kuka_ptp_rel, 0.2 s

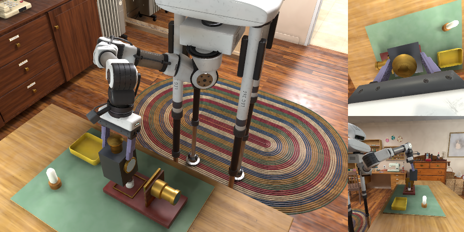R joints 63 108 -67 101 -79 99 51, 739 -77 251, 26 -4 -97, -14 -99 1, 74. Torso joints 559. Base. Camera 1250 322 946, -68 -30 -67, -40 92 0

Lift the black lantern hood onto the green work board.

PTP_REL {A1 -4.73, A2 -0.79, A3 -4.15, A4 -5.96, A5 -2.99, A6 -2.12, A7 -2.36}
GRIP(65.0)
